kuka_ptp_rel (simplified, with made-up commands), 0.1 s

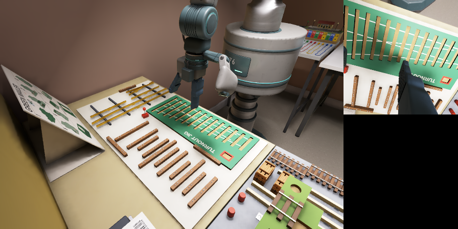R joints -15 45 112 0 23 6, 514 134 780, 1 0 -100, -16 99 0, 90. Torso joints 172. Base. Camera 855 527 1126, -43 -67 -60, -83 56 -2

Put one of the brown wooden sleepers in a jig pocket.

PTP_REL {A1 -0.03, A2 -0.09, A3 0.13, A4 -0.03, A5 -0.08, A6 0.05}
SET_base({forward 23.4, left -10.5, turn_left -0.02})
